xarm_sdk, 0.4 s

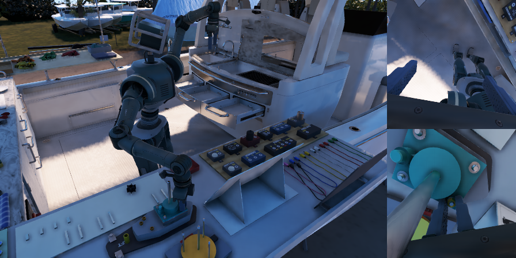R 427 -593 89, 0 0 -100, -8 100 0, 15. L 312 276 536, 0 0 -100, 0 -100 0, 110. Base. Camera 689 -1257 865, -27 82 -51, 95 31 0
right.set_servo_cartesian([426.6, -593.1, 89.3, -179.9, 0.1, -175.3])
right.set_gripper_position(113)
left.set_servo_cartesian([311.9, 275.9, 535.6, 180.0, 0.0, 0.0])
left.set_gripper_position(850)
base.move(0.0, 0.0, 0.0)

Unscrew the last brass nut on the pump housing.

right.set_servo_cartesian([426.6, -593.1, 89.3, -179.9, 0.1, -135.8])
right.set_gripper_position(0)
base.move(-0.2, -0.1, 0.0)
